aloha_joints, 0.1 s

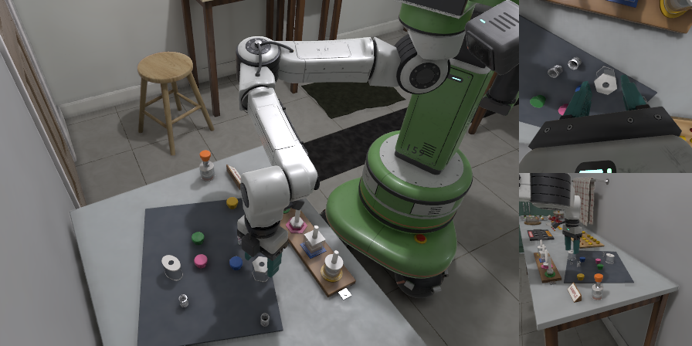R joints 54 92 -100 113 87 -80 60, 833 -50 57, 0 0 -100, 2 100 0, 54. Torso joints 276. Base. Camera 1213 256 802, -55 -46 -70, -64 77 1
[0.935, 1.599, -1.751, 1.971, 1.525, -1.394, 1.054, 0.58, 0.276, 0.000, 0.000, 0.000]

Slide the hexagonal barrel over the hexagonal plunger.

[0.932, 1.572, -1.776, 1.963, 1.491, -1.380, 1.055, 0.58, 0.276, 0.000, 0.000, 0.000]
